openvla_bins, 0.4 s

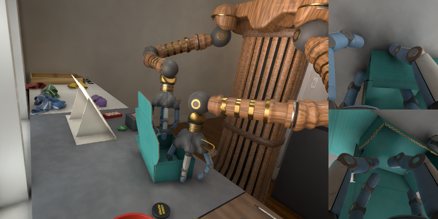R -10 97 861, -12 99 5, 10 7 -99, 105, tips 0 -24 179, 25 0 179, -1 100 182, -25 0 179. L 81 245 741, -16 95 26, -24 22 -95, 71, tips 0 30 186, 60 -1 175, 8 -61 175, -39 -3 180. Base. Camera 1323, 11 -95 -29

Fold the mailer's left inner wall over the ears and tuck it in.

127 117 136 136 124 133 136 128 128 128 128 128 128 128 128 128 128 128 128 128 128 128 128 128 128 89 128 128 128 128 128 128 128 128 128 128 128 128 128 128 128
